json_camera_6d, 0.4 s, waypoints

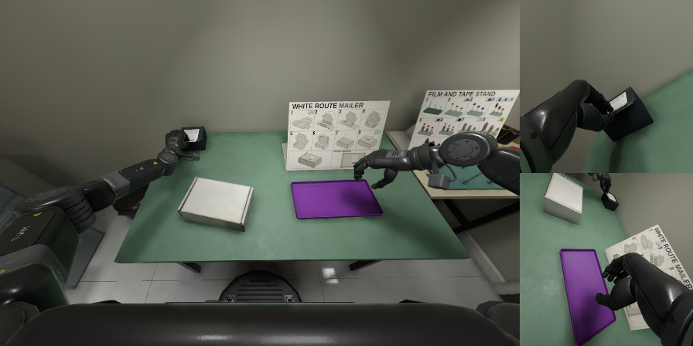R 335 26 542, 0 62 79, -77 -50 39, 33, tips 15 23 125, 21 71 125, 4 71 125, -12 71 122, -28 74 109. L -347 -152 822, -7 -7 100, 6 100 7, 0, tips 15 -37 124, 21 -51 126, 3 -51 125, -13 -49 122, -27 -49 109. Base. Head 0 52. Camera 645, 0 -62 -79
{"right": {"position": [0.335, 0.026, 0.542], "rotation": [-0.638, 0.608, -0.474, -0.770, -0.502, 0.393], "gripper": 0.033, "thumb": [0.015, 0.023, 0.125], "index": [0.021, 0.071, 0.125], "middle": [0.004, 0.071, 0.125], "ring": [-0.012, 0.071, 0.122], "little": [-0.028, 0.074, 0.109]}, "left": {"position": [-0.347, -0.152, 0.822], "rotation": [0.996, -0.069, 0.063, 0.065, 0.995, 0.070], "gripper": 0.000, "thumb": [0.015, -0.037, 0.124], "index": [0.021, -0.051, 0.126], "middle": [0.003, -0.051, 0.125], "ring": [-0.013, -0.049, 0.122], "little": [-0.027, -0.049, 0.109]}, "base": [0.000, 0.000, 0.000], "head": [-0.001, 0.900]}

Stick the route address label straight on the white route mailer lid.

{"right": {"position": [0.236, 0.031, 0.556], "rotation": [-0.534, 0.665, -0.523, -0.846, -0.420, 0.330], "gripper": 0.033, "thumb": [0.015, 0.022, 0.125], "index": [0.021, 0.071, 0.125], "middle": [0.004, 0.070, 0.125], "ring": [-0.012, 0.071, 0.122], "little": [-0.028, 0.074, 0.109]}, "left": {"position": [-0.349, -0.206, 0.788], "rotation": [0.996, -0.071, 0.060, 0.067, 0.995, 0.067], "gripper": 0.000, "thumb": [0.016, -0.049, 0.120], "index": [0.020, -0.045, 0.124], "middle": [0.004, -0.047, 0.124], "ring": [-0.012, -0.046, 0.121], "little": [-0.027, -0.049, 0.109]}, "base": [0.000, 0.000, 0.000], "head": [0.001, 0.899]}
